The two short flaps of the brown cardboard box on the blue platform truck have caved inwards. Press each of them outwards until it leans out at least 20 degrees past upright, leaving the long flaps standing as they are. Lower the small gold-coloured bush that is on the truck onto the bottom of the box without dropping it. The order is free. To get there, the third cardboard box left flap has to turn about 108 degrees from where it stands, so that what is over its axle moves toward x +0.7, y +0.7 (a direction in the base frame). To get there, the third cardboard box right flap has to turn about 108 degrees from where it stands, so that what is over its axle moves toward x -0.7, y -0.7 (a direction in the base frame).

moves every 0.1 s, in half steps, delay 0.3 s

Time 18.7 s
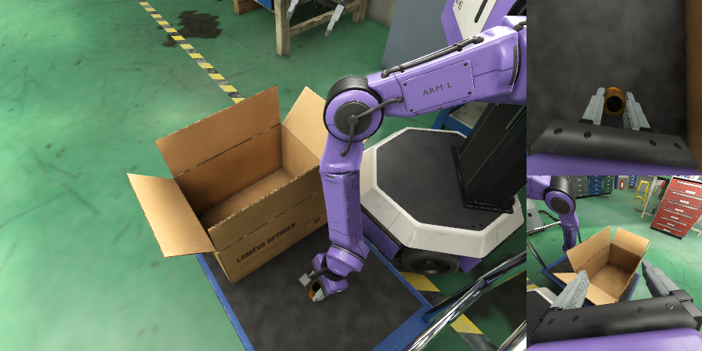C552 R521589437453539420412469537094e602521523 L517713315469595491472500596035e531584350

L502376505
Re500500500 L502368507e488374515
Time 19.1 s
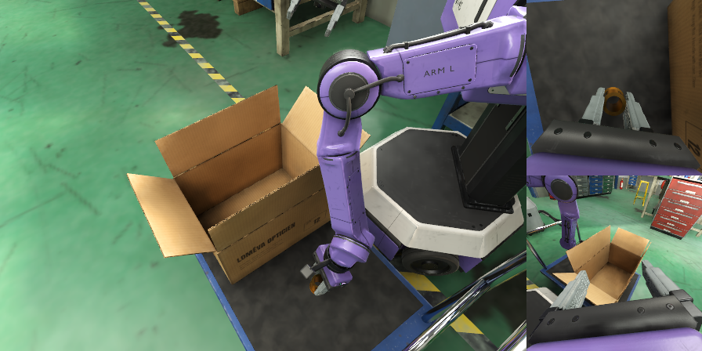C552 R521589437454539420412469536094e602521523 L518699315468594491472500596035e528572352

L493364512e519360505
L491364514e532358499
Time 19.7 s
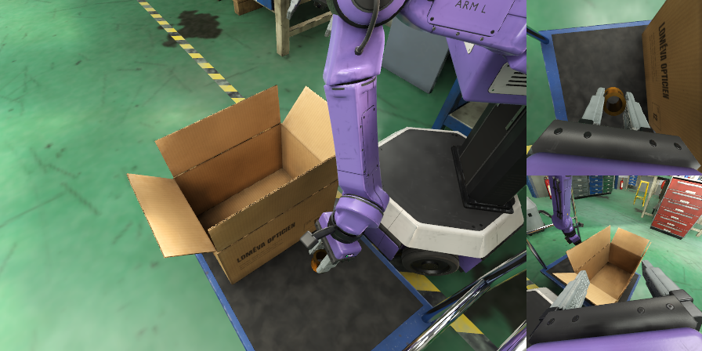C552 R521589437454539420412469536094e601521523 L517664318468594491473500596035e529538355

L476368536
L472372543
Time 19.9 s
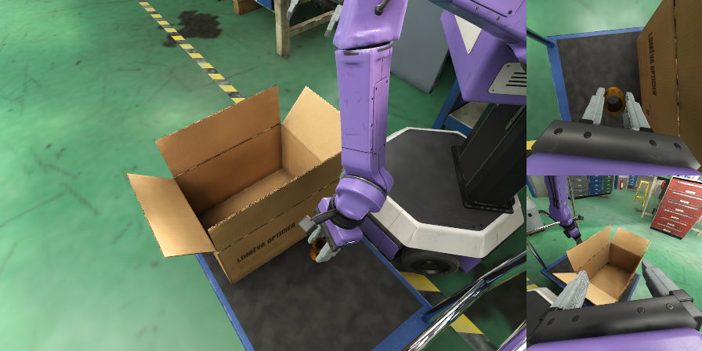C552 R521589437454539420412469536094e602521523 L516653320468594491473500596035e534526355

L464378551500502500500
L458384561
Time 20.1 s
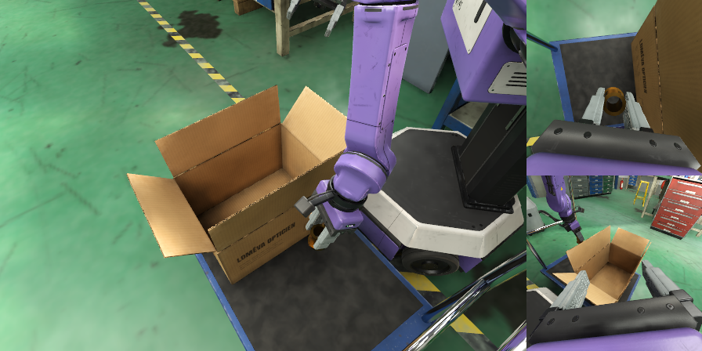C552 R521589437454539420412470536094e602521523 L515642322468594491474500596035e541514354

L451398576
L444416588e552474464
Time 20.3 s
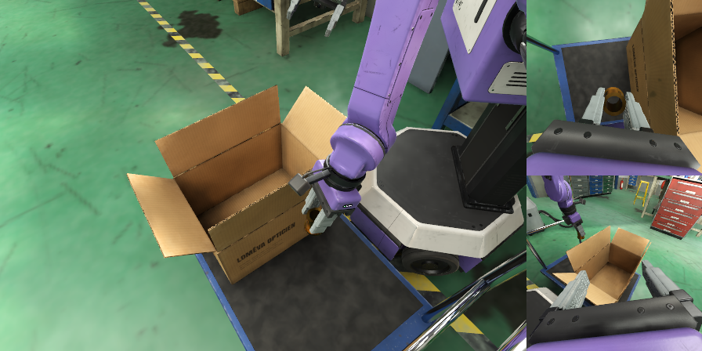C552 R521589437454539420412470536094e602521523 L513631326469594491474500596035e550503350

L439452601e505496508
L437486609e469516544
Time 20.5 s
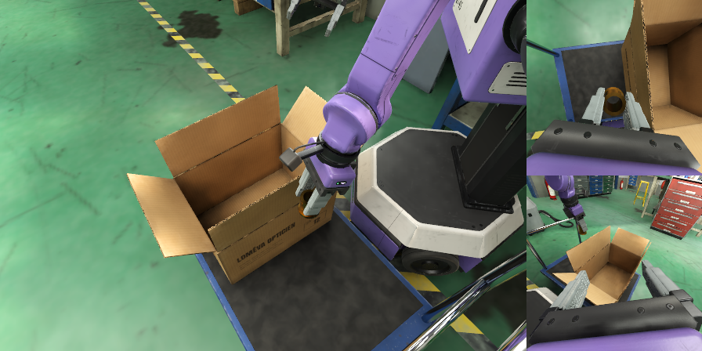C552 R521589437454539420412469536094e602521523 L509622331469595491474501597035e560495343

L439528608500502500500e442534572
L446560602
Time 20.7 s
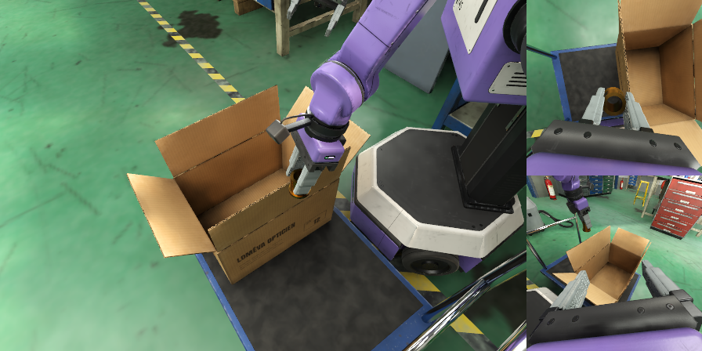C552 R521589437454539420412469536094e602521523 L505615339469594491474501597035e566492339

L454586590
L462602580502502501500
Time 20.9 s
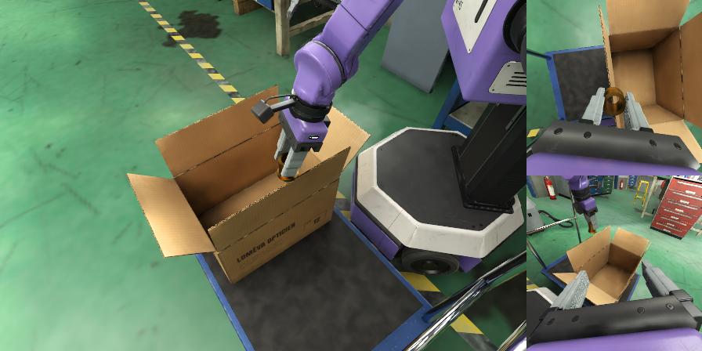C552 R521589437453539420412469537094e602521523 L499614348469595491474501597035e564493341

L468612569
L474610559
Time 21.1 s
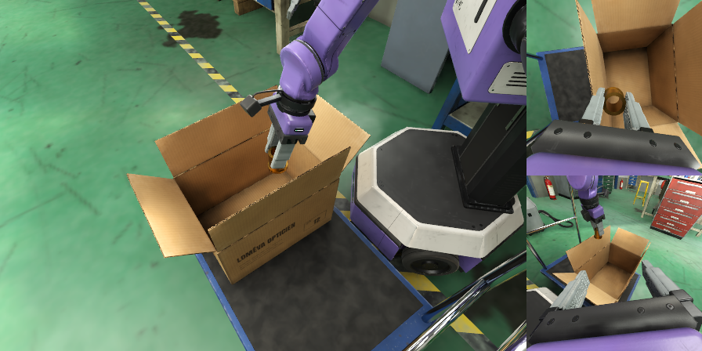C552 R521589437453539420412469537094e602521523 L495620357469595491475501597035e558497349

L484580539
L492542521
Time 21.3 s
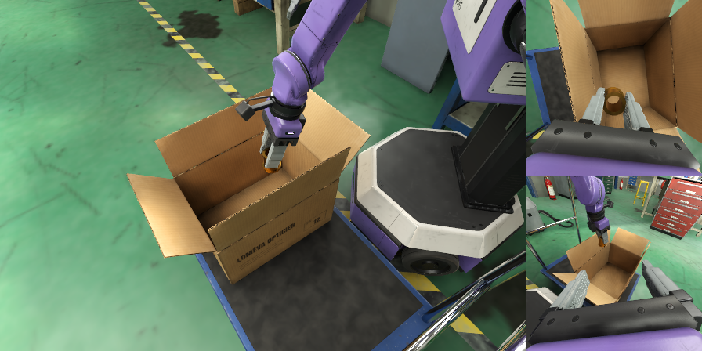C552 R521589437453539420412469537094e602521523 L491628363469595491475501597035e552503357

hold
hold
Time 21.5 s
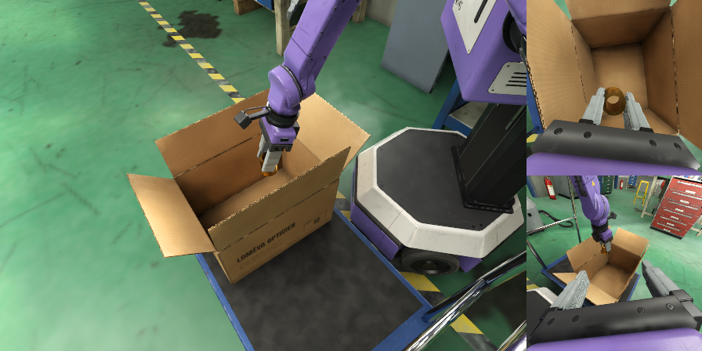C552 R521589437453539420412469537094e602521523 L489638368469595492475501597035e546511364

hold
hold
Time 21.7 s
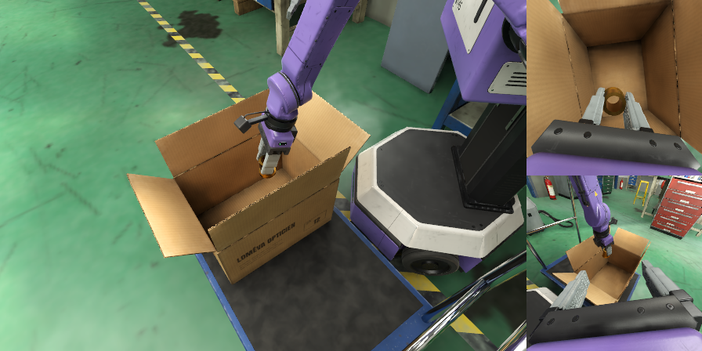C552 R521589437453539420412470537094e602521523 L489641370469595492476500597035e544515367

L493542512
L486588527
L482626536
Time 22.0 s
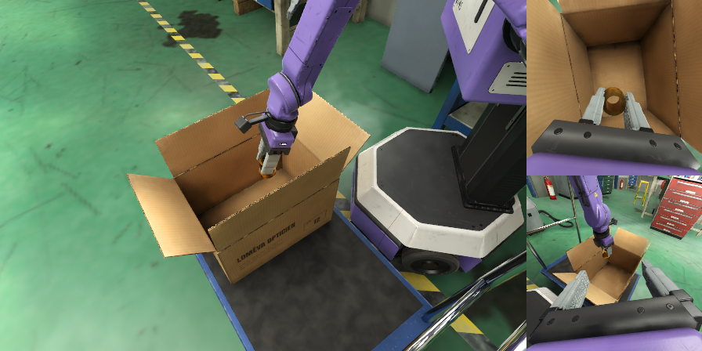C552 R521589437453539420412469537094e602521523 L489641370469595492476500597035e544515368

L482636536499502502500
L486638531
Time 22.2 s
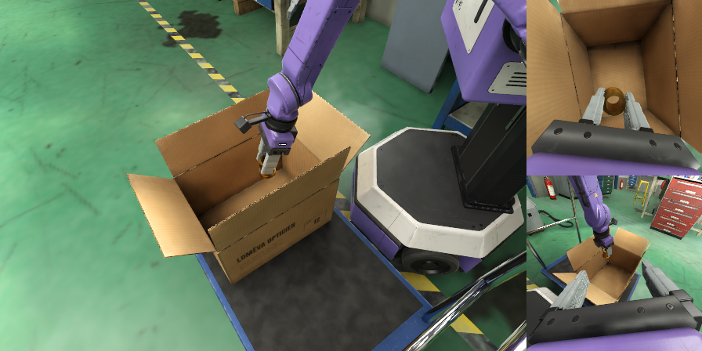C552 R521589437453539420412469537094e602521523 L488642370469595492476500597035e543516368

L488640527
L490642522
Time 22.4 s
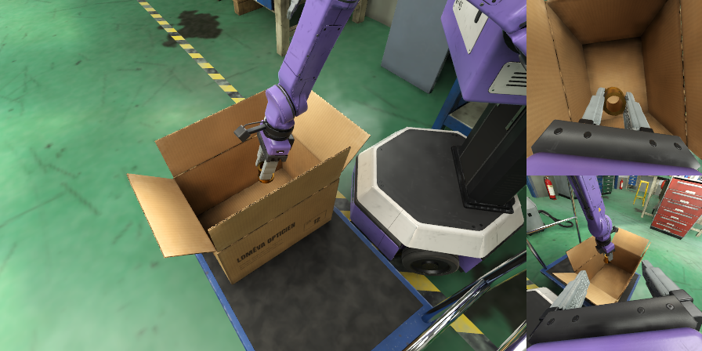C552 R521589437453539420412469537094e602521523 L486653373469595492476500597035e540526373

L489642517
L491636512
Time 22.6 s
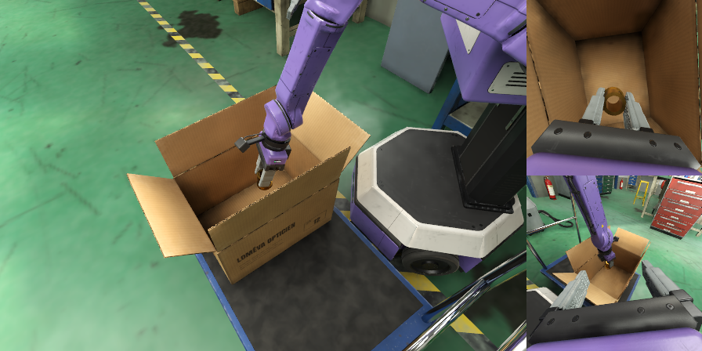C552 R521589437453539420412469537094e602521523 L485665376469595492476501597035e537537377

L493630508
L494612504
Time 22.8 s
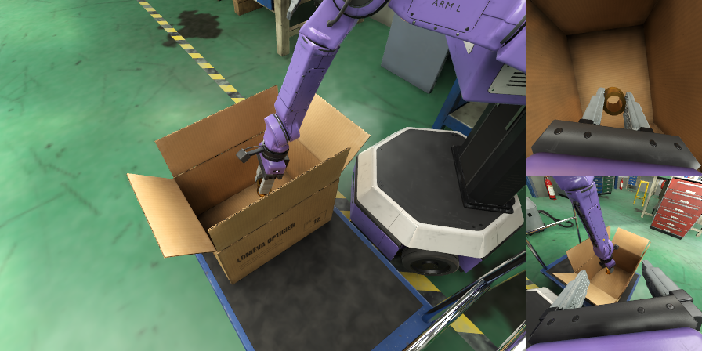C552 R521589437453539420412469537094e602521523 L484677378469595492476501597035e536549380

L496592501
L496568501
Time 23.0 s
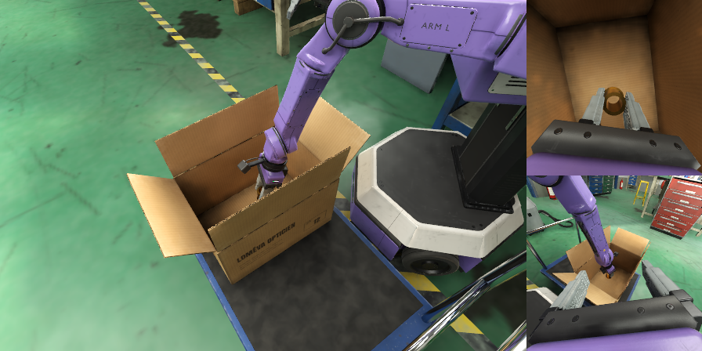C552 R521589437453539420412469537094e602521523 L483689379469595492477501597035e535561379

L496552499
L496538499
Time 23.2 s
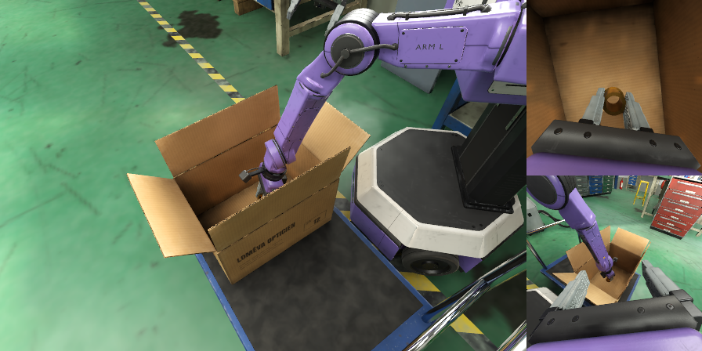C552 R521589437453539420412469537094e602521523 L482700380469595492477501597035e536572377

L496528499
L498516499
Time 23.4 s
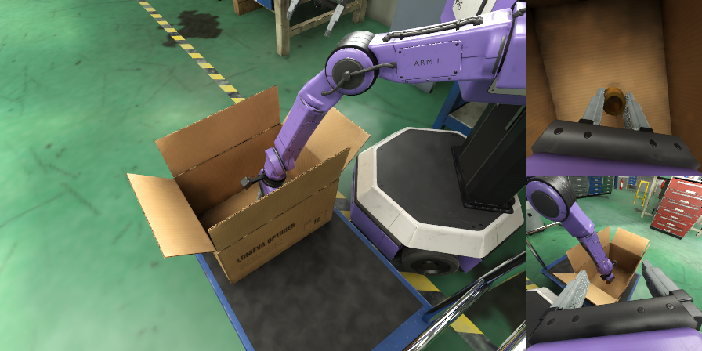C552 R521589437453539420412469537094e602521523 L482706380469595492477500597035e537580374

hold
hold
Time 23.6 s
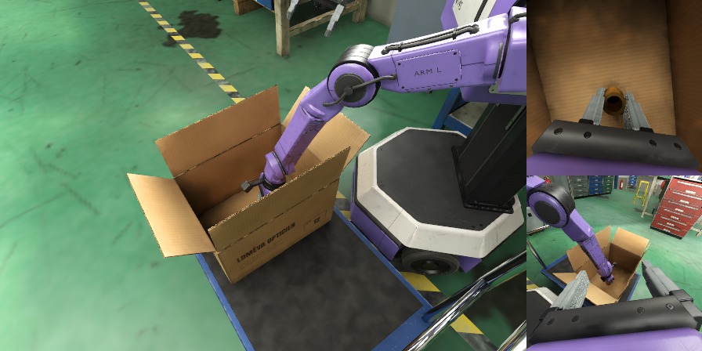C552 R521589437453539420412469537094e602521523 L482710380468595492477500597035e538585372

hold
hold
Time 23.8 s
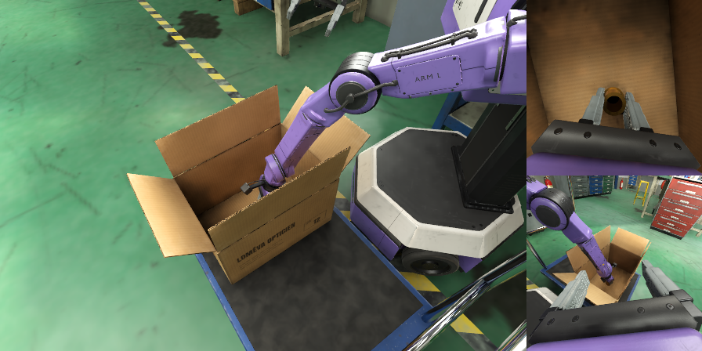C552 R521589437453539420412469536094e602521523 L481711380468594492477500597035e538587371

L503506497499500497527
hold
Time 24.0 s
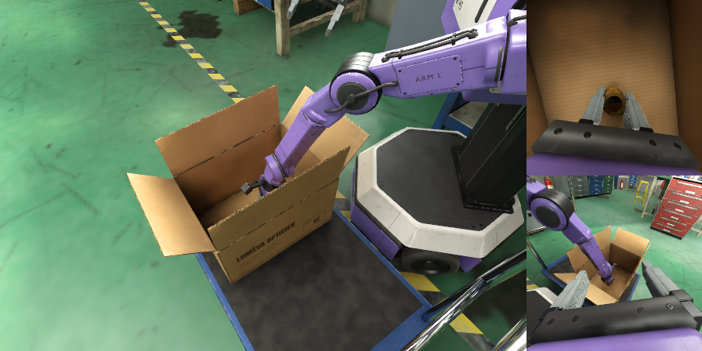C552 R521589437453539420412469537094e602521523 L481711380468594493477500597035e538587371

L501504498
L500500500500500500500
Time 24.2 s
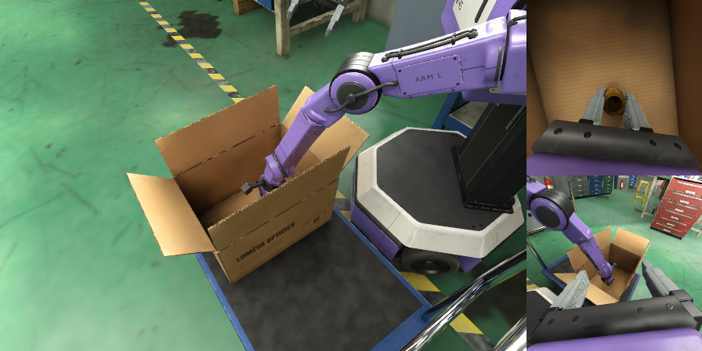C552 R521589437453539420412469537094e602521523 L481711380468594493477500597035e538587371

L502482501500500500514
L506454502
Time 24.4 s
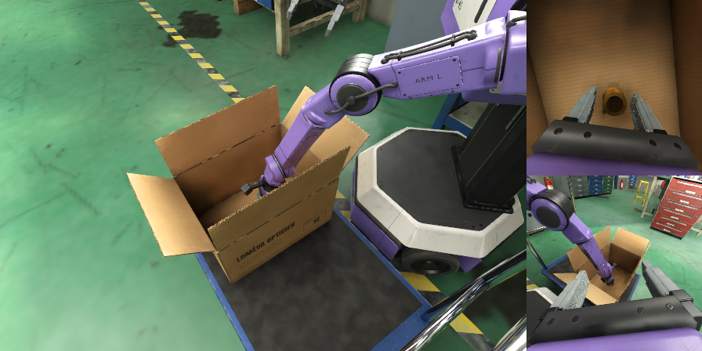C552 R521589437453539420412469537094e602521523 L481712380468595492477500597062e538588371

L506416502
L504386499
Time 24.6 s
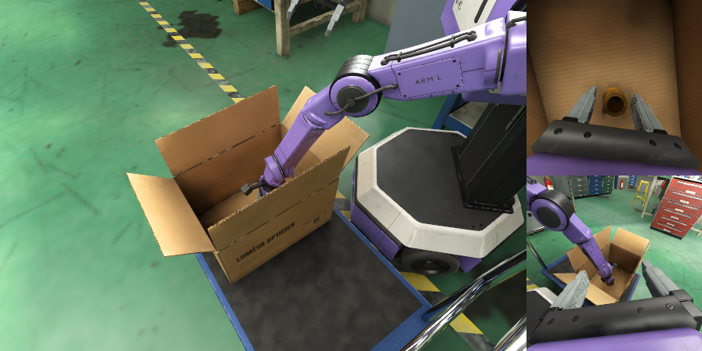C552 R521589437453539420412469537094e602521523 L481712380469595492477500597062e538588370

L499368496499500502500
L494362493
